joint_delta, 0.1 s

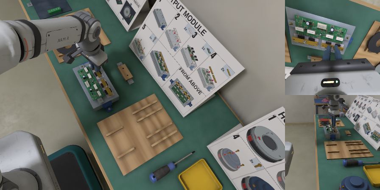R joints -32 22 102 0 55 13, 499 270 917, 1 1 -100, -33 95 0, 13. Torso joints 395. Camera 389 -139 1581, 29 29 -91, 85 -51 11

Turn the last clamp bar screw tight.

R500499501501499205500
